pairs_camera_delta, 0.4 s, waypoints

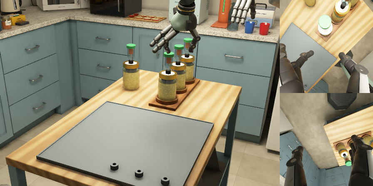R 467 -332 1470, -1 92 40, -67 29 -69, 126, tips 0 -75 145, 23 74 147, 0 74 147, -23 74 147. L 149 -164 1239, -6 80 60, 98 -7 19, 69, tips 0 44 145, 23 -102 129, 0 -43 147, -23 -103 129. Base. Camera 615, 1 -92 -40

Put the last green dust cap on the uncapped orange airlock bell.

R: position x=+0 y=+0 z=+1 | L: position x=+1 y=+5 z=-2 rotation rx=-0.2 ry=-0.1 rz=-0.1 grip=+1 thumb thumb_x=+0 thumb_y=+0 thumb_z=+0 index index_x=+0 index_y=+0 index_z=+1 middle middle_x=+0 middle_y=+0 middle_z=+0 ring ring_x=+0 ring_y=-1 ring_z=+0
